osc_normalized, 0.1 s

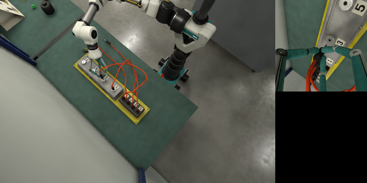R 580 -332 145, 39 39 -83, -91 32 -28, 11, tips 0 -12 197, 9 2 197, -10 11 198. Camera 717 91 1141, -19 -15 -97, -61 79 0

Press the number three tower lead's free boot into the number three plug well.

[0.000, 0.000, 0.000, 0.000, 0.000, 0.000, 1.00, 0.000, -0.043, 0.018, 0.048, 0.025, 0.031, -0.051, 0.033, 0.030]
